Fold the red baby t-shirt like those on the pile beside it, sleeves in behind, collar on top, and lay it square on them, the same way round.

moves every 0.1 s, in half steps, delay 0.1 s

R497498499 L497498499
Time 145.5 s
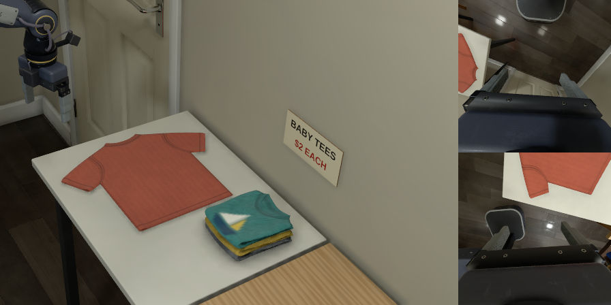C537 R409726589500600500580500441110e352631548 L342710663500600500420500560110e267633647

B500498499
B501491497
L497500499 B502482493
B504473489
B504465486
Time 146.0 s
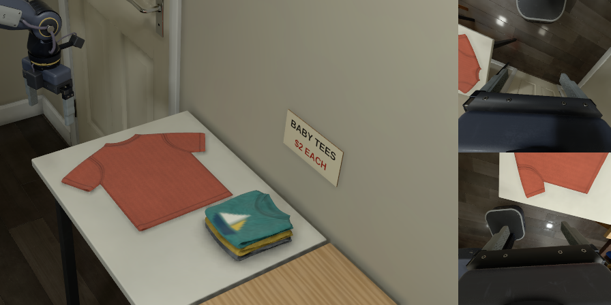C537 R414725583500600500579500439110e357631543 L349710659500600500421500561110e274633644

B505457483
B506449480
B507442477
B506439476
B507435474
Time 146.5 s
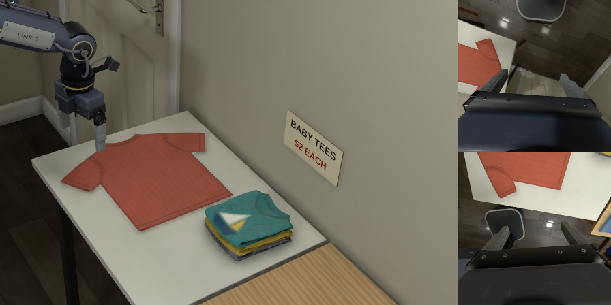C537 R441725555500600500574500433110e377631523 L382710635500600500426500568110e302633629

B507430473
B507430473
B507428472
B508427471
B508429472
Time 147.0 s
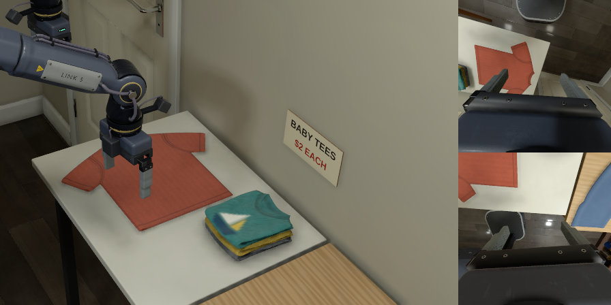C537 R467725521500600500567500426110e403631492 L416710606500600500433500574110e339633605

B507434474
B507439476
B506442477
B506448479
B505456482
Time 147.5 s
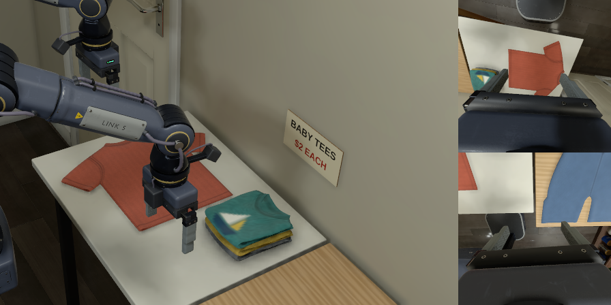C537 R488726487500600500561500421110e422631464 L445710577500600500440500580110e368633582

R495496504 B505463485
B503472489
B502480493
L496498501 B501490496
B506497498
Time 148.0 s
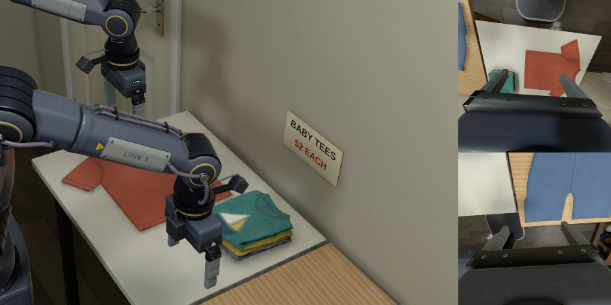C537 R496725472500600500558500418110e429631451 L456710563500600500443500582110e380633572

B518501499
B533501500
B546500499
B552500499
B551500499
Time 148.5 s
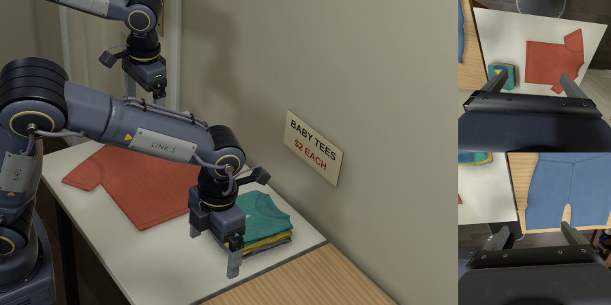C537 R511725482500600500557500418110e444631461 L471710574500600500443500582110e395633582

B541500499
B528500499
hold
hold
hold
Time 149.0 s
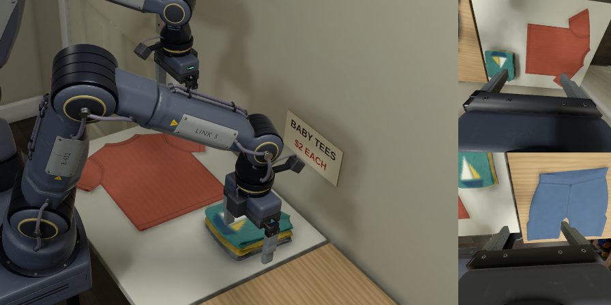C537 R520725488500600500557500418110e453631468 L481710580500600500443500582110e405633589

hold
hold
hold
hold
R468508533500486500490 L464520513500510500490
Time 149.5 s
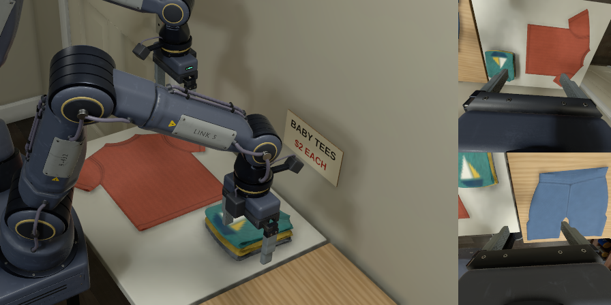C537 R521725489500600500557500418110e453631468 L481710580500600500443500582110e405633589

R444522568500470500480 L433544527500522500480
R430526585500464500500 L415554535499526498500
R435526579500464500480 L418552532499526498479
R437528574500464500500 L424552530500526500500
R439530572500464500492 L427552529501526502492
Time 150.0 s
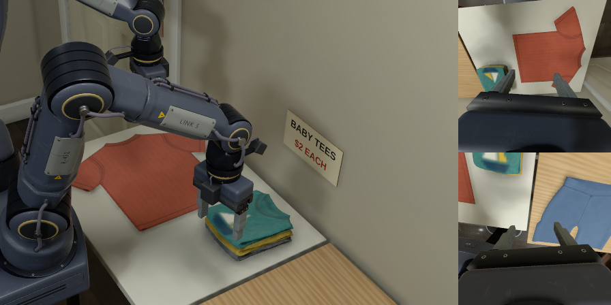C537 R506732508500600499579500439080e452631469 L463723588500600500462500593081e392630596

R441530571502466499500 L431552526500526500500
R442530569502466499493 L434550523500524500493
R445530564500466500500 L439548519500522500500
R450532560500466500495 L444548516500522500494
R452534555501466502500 L447548512500522500500
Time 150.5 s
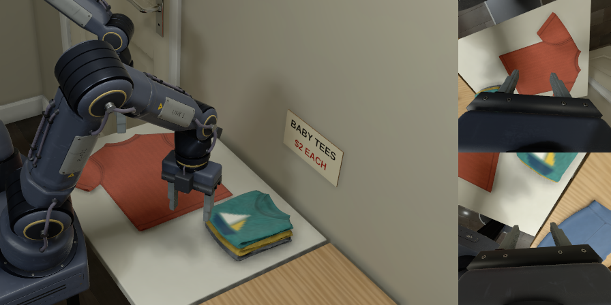C537 R491741525500600499594499466060e459632474 L446737594500600500484500599060e385629600

R455532552503468501495 L453546511500522500495
R455534550502468499500 L456546507500522500500
R457534549500468500495 L459546504500522500496
R462534546500468500500 L463546503502520499500
R463536543500468500496 L465546503502520499496
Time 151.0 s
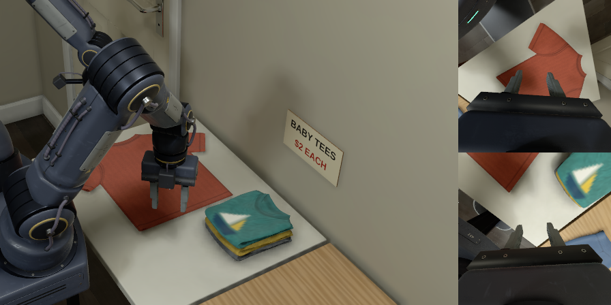C537 R479751540500600500600500499046e470636485 L435751596500600500505500600047e386630602

R463536541500470500500 L465544501500520500500
R463538541502470499496 L467542502500520500496
R464538539502468499500e536528554 L467542502500520500500
R465540536500468500497e532530555 L469542501500518500497
R469538535500470500500e526530557 L472542498500518500500
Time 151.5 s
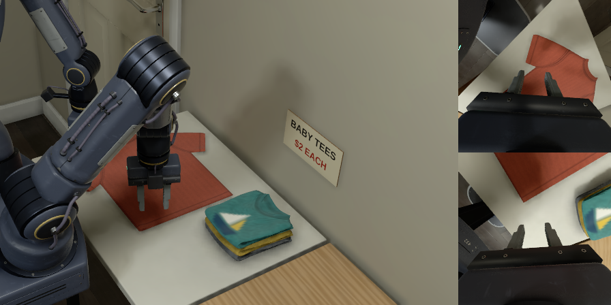C537 R470762550500600500596500527039e479643499 L427762596500600500523500597040e392633605

R470540532500470500500e521530560 L474542498500518500500
R472540530502472499500 L478540496500518500500
R473542527502472499497 L480540496500518500496
R476542524500472500500 L482538495500516500500
R479540521500472500500 L484536495502516499500
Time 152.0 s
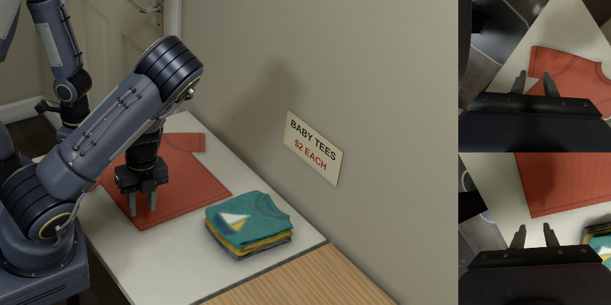C537 R464772557500600500587500549036e483651515 L422772596500600499537501593036e405638604

R487524512 L491522497
R495510504500494500500 L495508497500504500500
hold
hold
hold
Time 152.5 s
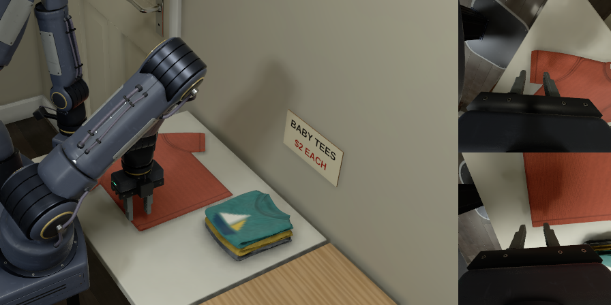C537 R463775559500600500583500555036e484653519 L421775595500600500541500591036e410639601

R499498498
R499496498
hold
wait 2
R499514498 L497516497
R501530497 L496530495500498500500
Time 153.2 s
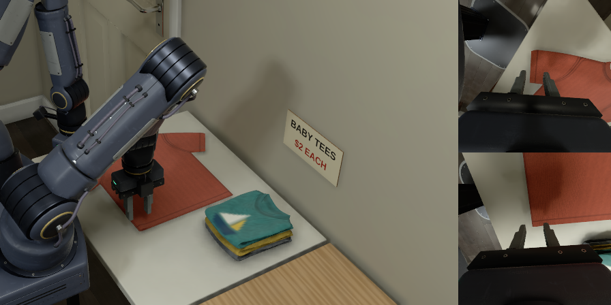C537 R463775559500600500583500555036e484654519 L421776595500600500541500591036e412640600

R501534497 L498534494
R499528498 L497528497
R497522499 L496522499
R497518499502500499500 L497516499
R500514500 L499514498
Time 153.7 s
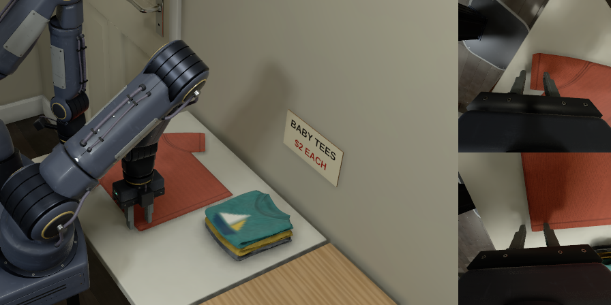C537 R463783559500600500583500555036e485658525 L420784595500600499540500591036e424647593

R500510500 L497512499
R500508500 L500508500
L497506499
R497504499
hold
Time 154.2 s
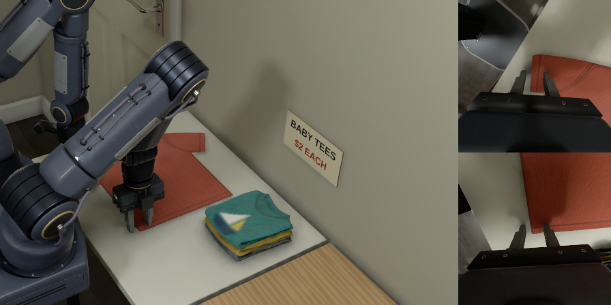C537 R463785559500600500583499555036e485658526 L420785595500600500540500591036e427649590

hold
R500504500498500501495 L498506501500500500496
R500502500498500501491 L500506500500500500491
R500502500 L501504502
R503502501501500502486 L501504502498500501487
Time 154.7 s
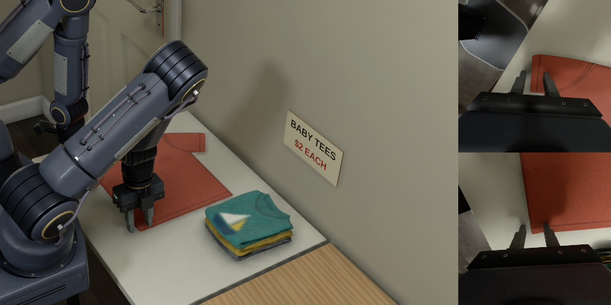C537 R463785559501600500583499555031e485659526 L420785595501600501540499591032e427649589

L499504503
R500502500500500500495 L499504503498500501494
R503502501
R503502501500500500495 L499504503498500501496
R503502501 L499506504
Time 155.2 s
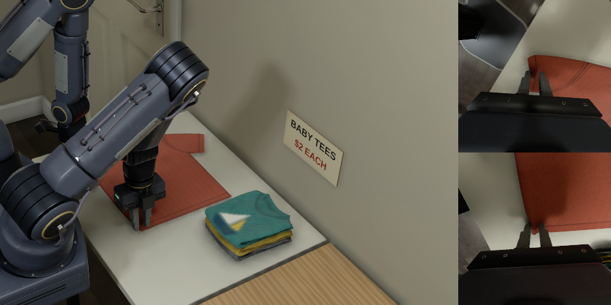C537 R464785560501600500583499555013e485659526 L421785596501600500540499591013e426648592

R503502501499500503497 L499506504500500500496
hold
R503502501500500500497 L501504502501500502497
R503504501 L501504504
R503502501 L501506504498500501500
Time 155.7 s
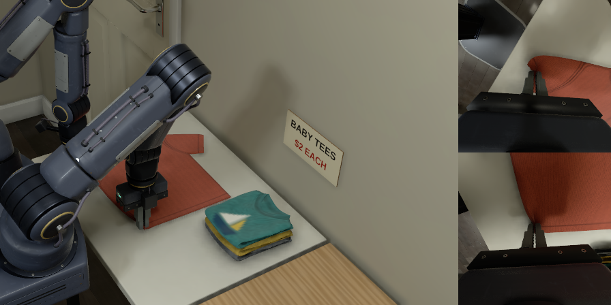C537 R465785560500600500583500556004e486659525 L421785597500600501540499592004e425648593

R505502503 L499506504
L500506506
L501506504500500500490
hold
hold
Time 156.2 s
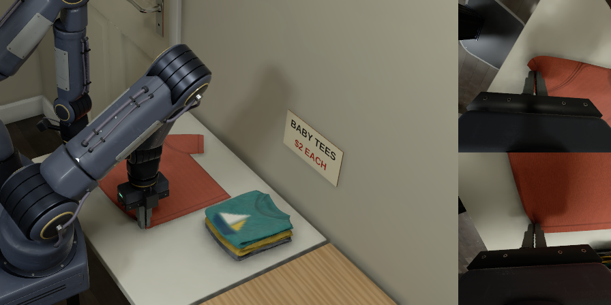C537 R466785561500600500583500556003e486660525 L421785598500600500540500592003e424648596

hold
hold
R501496502497500503500 L500488500499508504500
R503488501496500508500 L503472501499514509500
R501486502494500508500 L506464506497516509500
R500486500494500508500 L509460508497518509500
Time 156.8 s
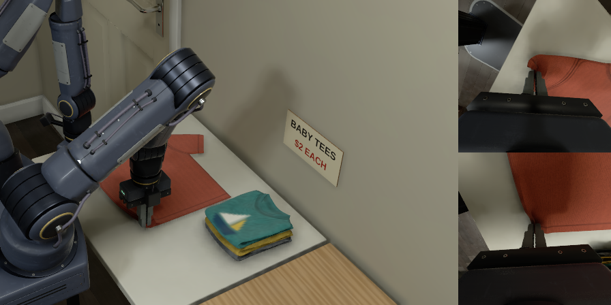C537 R466783561496600497583506555003e488660522 L423779598494600499549504587003e413645607

R500488500494500508500 L509464510497518509500
R504488501495500510500 L513468508497516509500
R505490503495500510500 L518470509497516509500
R505492503494500508500 L521472512497518509500
R506492505494500508500 L523474514495518510500
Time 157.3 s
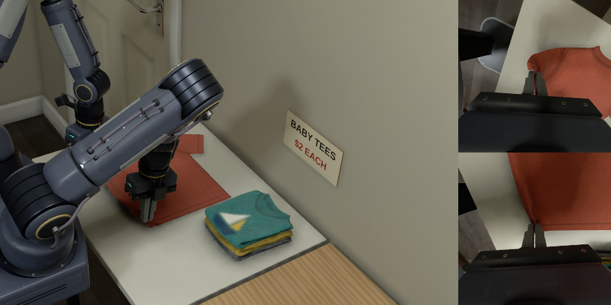C537 R467780562488599492582514555003e492663518 L427772601486599498560510579003e402644617

R508492504494500508500 L526476515495516510500
R508492504494500508500 L529478518495516510500
R506492505494500508500 L529480518495516510500
R506494505495500510500 L529484520495518510500
R508494504495500510500 L532488521494518508500
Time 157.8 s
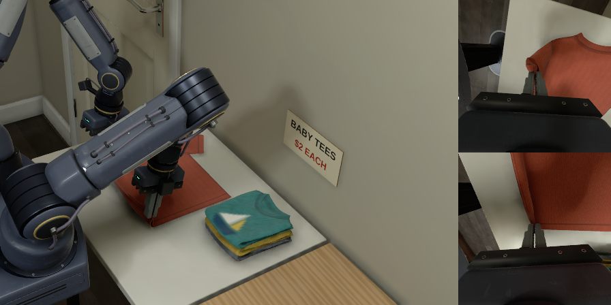C537 R470778563479597486581525554003e495667517 L435766607476597495571521567003e402647621

R510496505494500508500 L534490523494516508500
R508496506494500508500 L534494523494516508500
R508498506494500508500 L534498523495516510500
R508498506496500508500 L531500519494514508500
R505498503497500505500 L518500511495510506500
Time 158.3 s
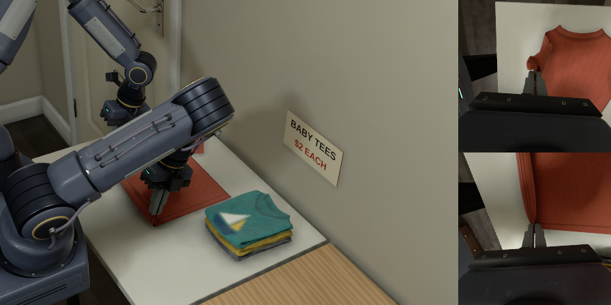C537 R472778565473595482579533553003e498671517 L444765612468594494577530556003e408653624

hold
hold
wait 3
R500500500
R500502500
hold
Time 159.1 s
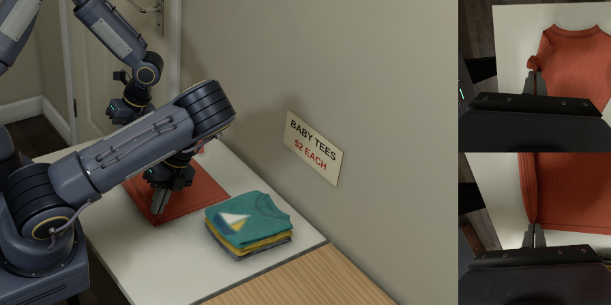C537 R473778565472594482578534552003e498672517 L444765613467594494578531555003e409654624

hold
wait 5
L503498501
R503498501497500503500 L513502508497506503500
R506500505496500508500 L526506517494514506500
R508502506495500510500 L531510519492516509500
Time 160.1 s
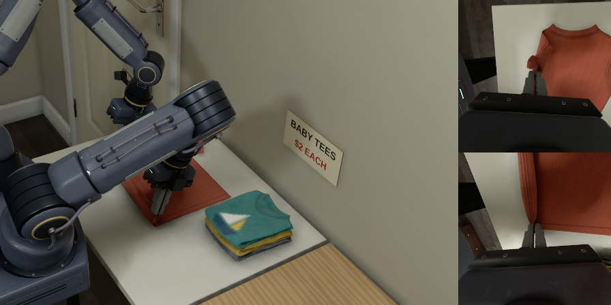C537 R473778565471594480578535552003e498673517 L446765614465594493579533552003e412657625

R508502504494500508500 L531512519492516509500
R508500504494500508500 L527516519492516509500
R506502505494500508500 L524518517492516509500
R506504505494500508500 L524520516492516509500
R505504503494500508500 L523522514490516509500
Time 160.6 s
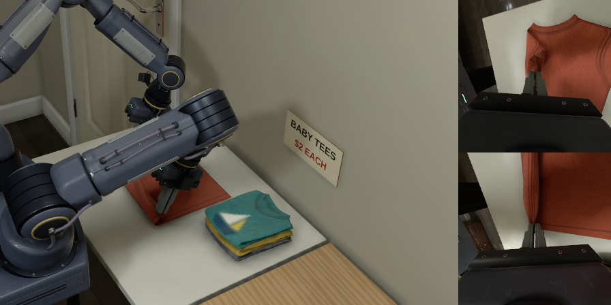C537 R475779567463590476575544550003e500679519 L454770619456590492582543537003e420668627

R503504503494500508500 L519524513490514507500
R503504503494500508500 L516526510490514507500
R503506501494500508500 L513528508490514507500
R503506501494500508500 L510528505490516509500
R500506500494500508500 L506530505490516507500
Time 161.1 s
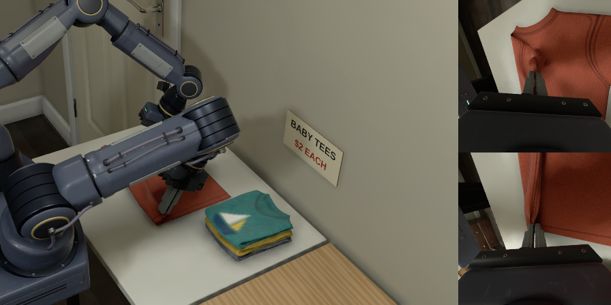C537 R477780568456585471571553547003e501685522 L459776622448585490582553522003e428680627

R500506500494500508500 L503528501492514507500
R499504498497500505500 L500518500495508504500
hold
hold
hold
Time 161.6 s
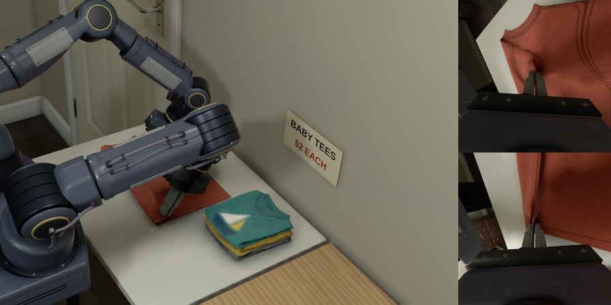C537 R477781568452582468568557545003e501687523 L460781623444582490581557512003e430685627

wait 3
L497498499
hold
hold
R508498504 L494498495
R516498510 L494500494
R516500510 L494500494
R508500506 L494500495
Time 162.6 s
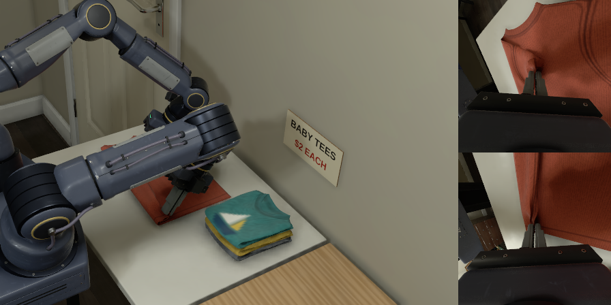C537 R479781569452582468568557546003e501688524 L459781622444582490581557512003e430685627

R503498501
R500498500
hold
hold
R500496500500500500511 L499496498500500500511
R500494500500500500519 L499494498500500500519
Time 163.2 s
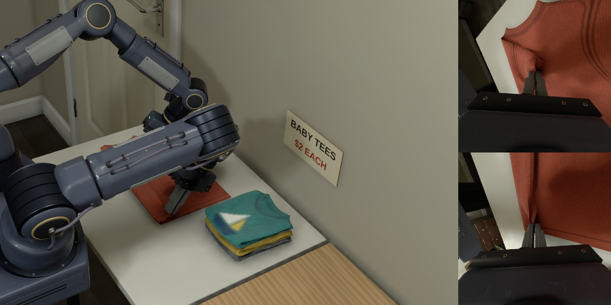C537 R480781570452582468568557545003e501689524 L459781622444582490581557512003e430684627

R500494500 L502492499
R500494500500500500521 L502494499500500500519
R503494501 L504496501
R505496503 L504496501
R508496506 L511496501
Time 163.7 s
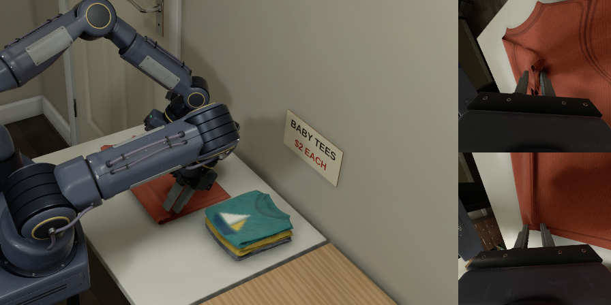C537 R481780570452582468568557545024e501688524 L460780622444582490581557512024e430684627

R511494507501500497500 L517494501499502498500
R516492510 L524494503499502496500
R519492513503500495500 L528494504501500496500
R521492514505500494500 L535494504501500496500
R524490516505500494500 L535492506500502494500
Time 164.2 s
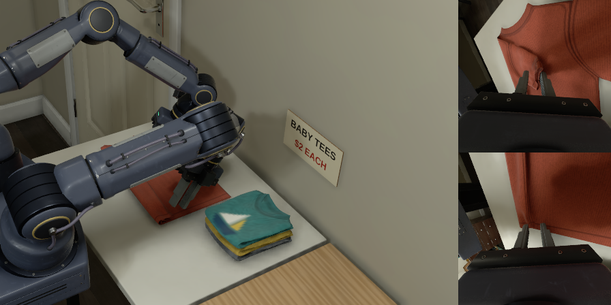C537 R486779574455584470570554547024e500688526 L467779623446584490583555512024e433687625

R526488515505500494500 L534492508500502492500
R522490516504500492500 L529492512501500491500
R514494510 L518494509
R503498503501500497500
hold
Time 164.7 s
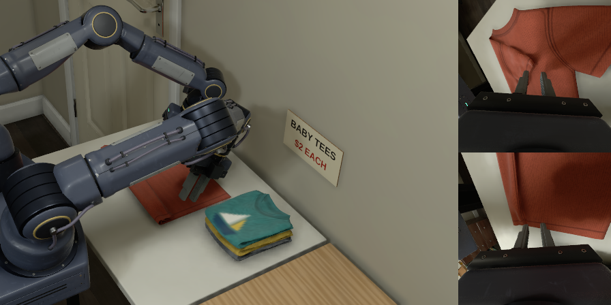C537 R491777577458587472572550548024e500687527 L473778625450586491585551511024e434688623

hold
L497498499
hold
R497498499
R497498497
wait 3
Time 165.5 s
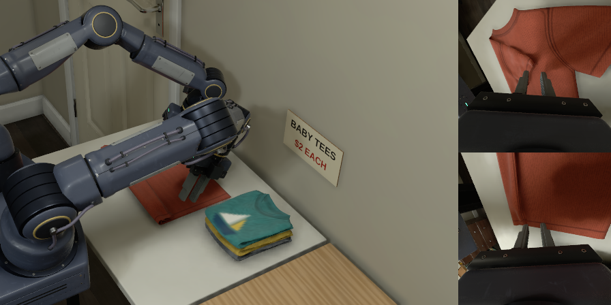C537 R490777577458587472572550548024e500687526 L473778625450586491585551511024e434688623

R508494506503500495503 L508494506500502494503
R517488514506500492505e499498498 L519488513501502489505
R522484516509500489500 L522482516502502485500
R523486514510500486504 L521480514503502482506
R523484514511500482500 L522478516502504480500
R523486514511500482500 L522478516504504480500
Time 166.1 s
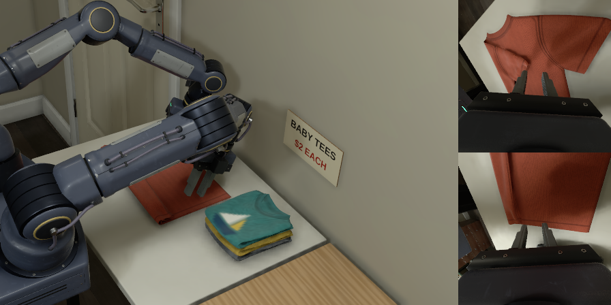C537 R496774580468592479577538551030e499683525 L479774629462592493592539510030e431684625

R526486515511500482500 L522478516504504478500
R524486516511500482503 L522476516503504476503
R524486517513500481500 L522480516504504478500
R522488516512500484500 L522482516504502480500
R524492516510500484500 L522488518504502480500
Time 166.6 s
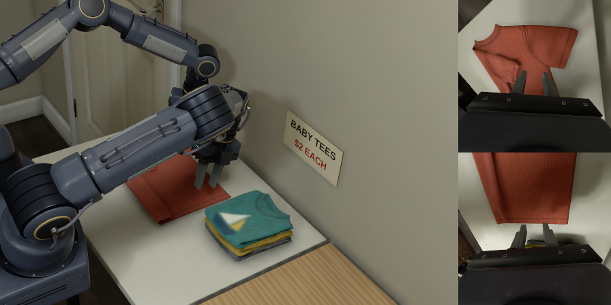C537 R502771584482598488581521554033e497677523 L484769633479598497597522508033e426677627

R523494514510500486500 L523492520503504482500
R523500514508500487500 L523500520502504485500
R523504514507500489500 L525506519502504487500
R524510516507500489500 L524516522502504487500
R523514514507500489500 L524522524501504489500
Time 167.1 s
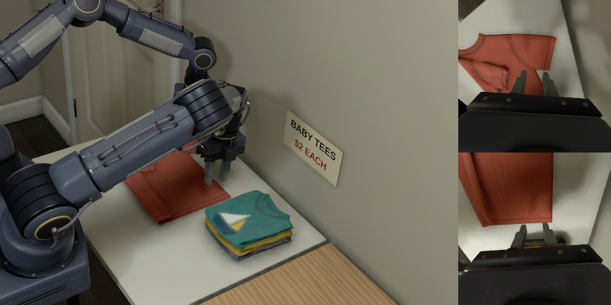C537 R509771589494600496583508555033e497676524 L491769639493600499600507505033e424678629

R521518512506500492500 L524526524501504489500
R521520512506500492500 L524528522501504491500
R513512507 L513518515
hold
L498498501501500497500
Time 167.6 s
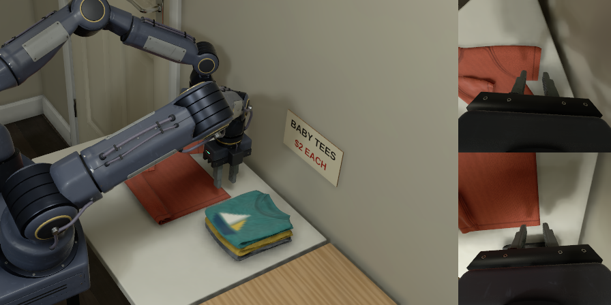C537 R514775592500600500583500555033e497678525 L496775644499600500600501502033e426684630

hold
hold
R503516501 L501516504500498500500e502522506
R504532501 L502532508
R503538501 L502538506498498501500
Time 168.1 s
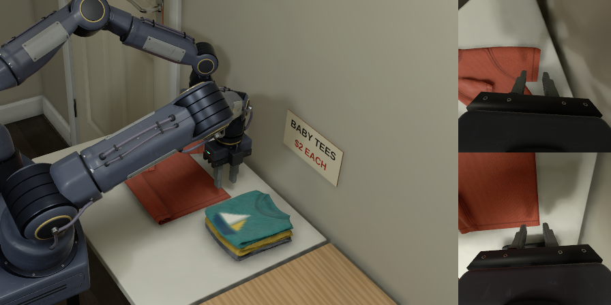C537 R514777592500600500583500555033e498680526 L497777645500600500600500503033e426687632

R502530499 L501530504500498500500
R499524498 L498522501
R499516498 L498516501
R498512501 L497514499
R500510500 L499510498
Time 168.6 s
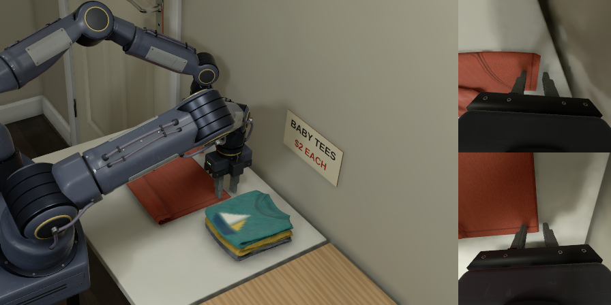C537 R514784592500600500583500555033e498684528 L497785646500600500600500504033e428691632

hold
hold
R499504498500500500496 L497504499500500500496
hold
R497502497501500497492 L497504499500500500492
